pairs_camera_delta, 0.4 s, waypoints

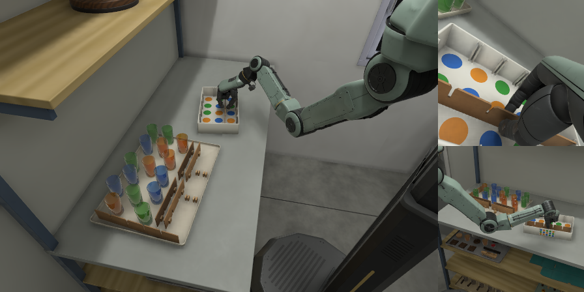R 31 -201 1316, -10 71 70, -97 -21 8, 2, tips 20 41 148, 21 71 150, 8 53 79, -13 50 70. Base. Camera 817, 1 -72 -69

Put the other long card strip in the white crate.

position x=-8 y=-16 z=-40 rotation rx=+0.0 ry=-2.1 rz=-2.0 grip=+2 thumb thumb_x=+0 thumb_y=-1 thumb_z=+1 index index_x=+0 index_y=+2 index_z=+0 middle middle_x=+0 middle_y=-1 middle_z=+8 ring ring_x=+0 ring_y=-2 ring_z=+8 | base forward=+0 left=+0 turn_left=+0.0
